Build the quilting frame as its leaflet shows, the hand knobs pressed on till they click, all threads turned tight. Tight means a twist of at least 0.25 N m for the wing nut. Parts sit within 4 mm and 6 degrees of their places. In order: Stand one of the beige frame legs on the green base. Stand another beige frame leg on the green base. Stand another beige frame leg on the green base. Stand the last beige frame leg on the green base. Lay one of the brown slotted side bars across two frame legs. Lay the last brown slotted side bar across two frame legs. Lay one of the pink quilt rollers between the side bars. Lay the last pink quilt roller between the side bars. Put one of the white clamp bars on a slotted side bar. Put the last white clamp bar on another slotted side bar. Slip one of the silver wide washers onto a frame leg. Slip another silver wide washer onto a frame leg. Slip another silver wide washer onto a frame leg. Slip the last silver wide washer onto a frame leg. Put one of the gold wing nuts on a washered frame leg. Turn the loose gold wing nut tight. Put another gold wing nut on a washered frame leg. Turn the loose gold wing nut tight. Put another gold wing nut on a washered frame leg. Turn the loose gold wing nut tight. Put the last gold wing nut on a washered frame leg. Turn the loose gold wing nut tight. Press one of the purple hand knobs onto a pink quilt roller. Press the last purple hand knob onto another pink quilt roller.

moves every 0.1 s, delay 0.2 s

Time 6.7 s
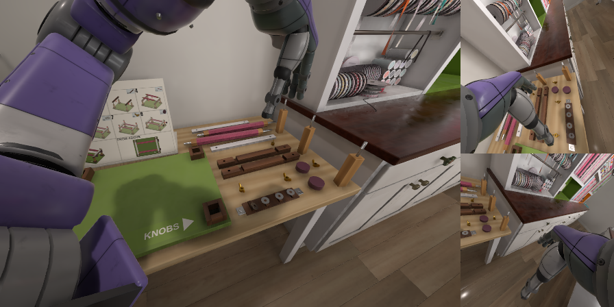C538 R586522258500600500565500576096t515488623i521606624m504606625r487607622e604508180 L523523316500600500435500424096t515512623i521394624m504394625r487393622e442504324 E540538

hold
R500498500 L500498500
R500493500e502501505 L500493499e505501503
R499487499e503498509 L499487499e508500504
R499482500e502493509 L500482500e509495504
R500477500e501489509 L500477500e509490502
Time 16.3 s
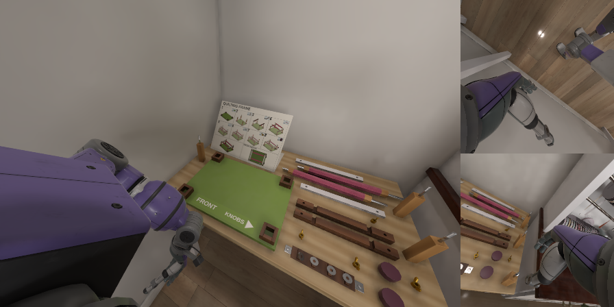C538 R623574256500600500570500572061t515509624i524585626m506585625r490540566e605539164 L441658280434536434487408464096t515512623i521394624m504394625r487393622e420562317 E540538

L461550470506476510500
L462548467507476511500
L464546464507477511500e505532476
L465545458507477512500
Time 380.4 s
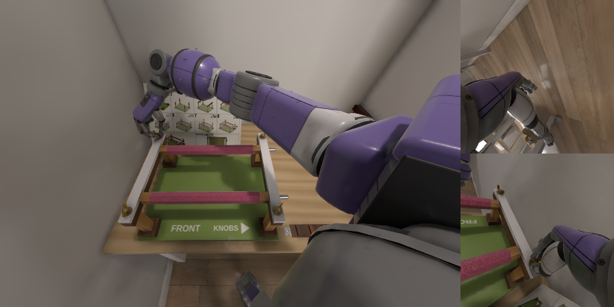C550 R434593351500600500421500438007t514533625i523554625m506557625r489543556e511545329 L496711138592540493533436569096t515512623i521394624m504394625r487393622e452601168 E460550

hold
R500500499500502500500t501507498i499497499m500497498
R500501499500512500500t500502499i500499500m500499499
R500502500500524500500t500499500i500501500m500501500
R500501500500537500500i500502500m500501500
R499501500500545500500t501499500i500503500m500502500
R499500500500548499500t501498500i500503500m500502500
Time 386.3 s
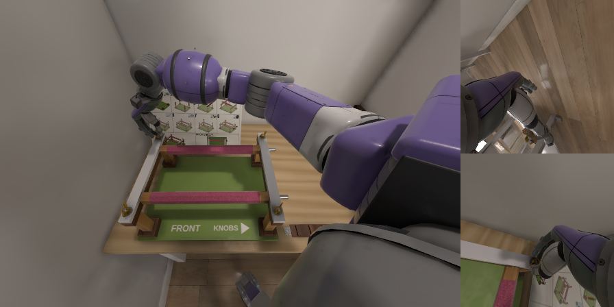C550 R433592351517598493411519541019t514530624i523563625m506565626r490540566e520545331 L496711138592540493533436569096t515512623i521394624m504394625r487393622e453601169 E460550

R501500503500562500500t502501500e472497492
R501500503500563500500
R502500503500563499500t502501501m499497499e462496484
R502500502500563500500
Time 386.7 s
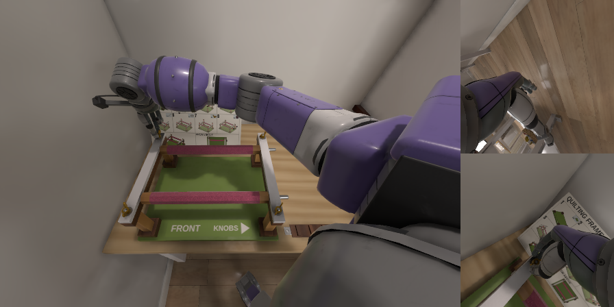C550 R433592351502598482484518597018t515530624i523563625m507564625r490540566e509545328 L496710137592539492533436569096t515512623i521394624m504394625r487393622e452601168 E460550

R503500501500560499500t501502500e461492479
R502501499500543499500
R501499499500519499500t501503499
hold
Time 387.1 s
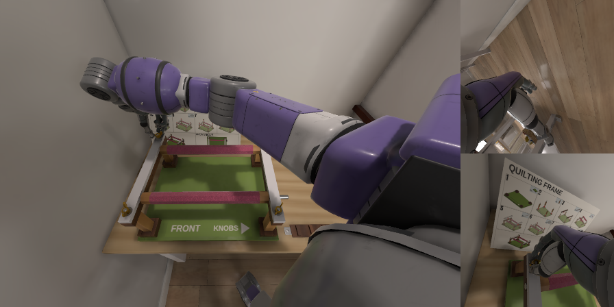C550 R433592352488598486563519575018t515529625i523563625m506562625r490540566e495542321 L496710137592539493533436569096t515512623i521394624m504394625r487393622e452601168 E460550

hold
R499496500500475500500
R497491499500451500500t501502499m500499500e532496520
R498488499500440500500t500501500e539495522
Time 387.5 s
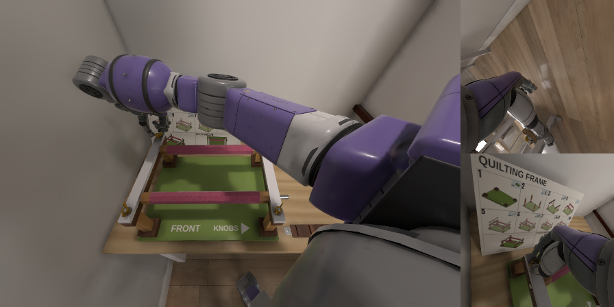C550 R433591352487598487569518570017t515530625i523563625m506563625r490540566e494542320 L496710137592540493533436569096t515512623i521394624m504394625r487393622e452601168 E460550

R498488498500437500500t499499500m501501500e539493520
R498493497500437500500e537496517
R498497497499438500500m500501500e533499512
R500500497499437500500
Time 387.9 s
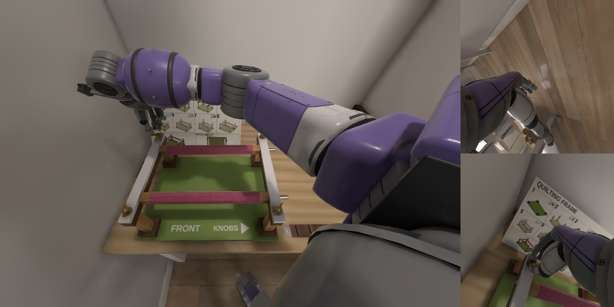C550 R432588352500598482501518598015t516532624i523563625m506562625r490540566e508541328 L496711137592540493533436569096t515512623i521394624m504394625r487393622e452601168 E460550

R500499497499438501500
R501500497499439501500
R501500498499441501500
R501500498499441501500e494499499
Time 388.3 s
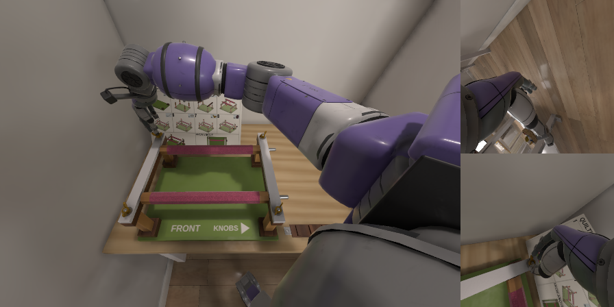C550 R433587351515598489424519563017t515531624i523563625m506563625r490540566e519541332 L496711138592540493533436569096t515512623i521394624m504394625r487393622e452601168 E460550

R501500498500440501500
R502500499500439500500
R502500499500440500500
R502500500500447500500
